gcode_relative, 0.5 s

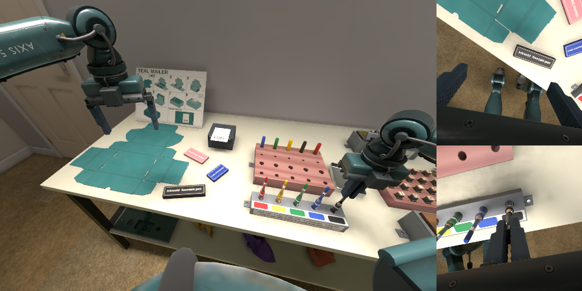R 299 -414 132, 0 0 -100, -38 -92 0, 6. L 506 139 281, 0 0 -100, 0 -100 0, 110. Base. Camera 113 -16 512, 76 -14 -64, -19 -98 0

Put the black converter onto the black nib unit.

T1 G91 G1 X0.4 Y-1.2 Z-4.9 A0.0 B0.0 C0.0 S0.0
